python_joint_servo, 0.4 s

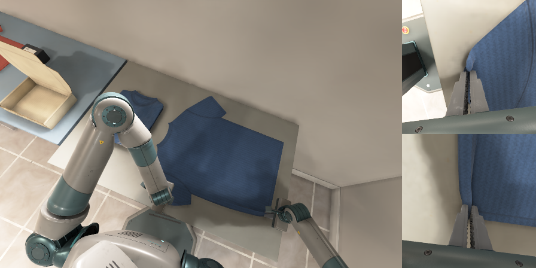R joints 18 106 -37 128 -89 66 -54, 351 -533 15, 0 0 -100, 99 -11 0, 6. L joints 123 -7 -123 141 -95 42 44, 282 -13 15, 0 0 -100, 99 -11 0, 5. Torso joints 574. Base. Camera 229 -108 983, 43 2 -90, 26 -96 10
right.servo_j([0.315, 1.841, -0.650, 2.226, -1.557, 1.158, -0.934])
right.gripper.move(0.006)
left.servo_j([2.151, -0.131, -2.140, 2.457, -1.650, 0.731, 0.764])
left.gripper.move(0.005)
torso.move(0.574)
base.move(0.000, 0.000, 0.000)

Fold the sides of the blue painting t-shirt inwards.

right.servo_j([0.322, 1.850, -0.640, 2.223, -1.538, 1.167, -0.945])
right.gripper.move(0.007)
left.servo_j([2.189, -0.105, -2.111, 2.456, -1.571, 0.733, 0.699])
left.gripper.move(0.007)
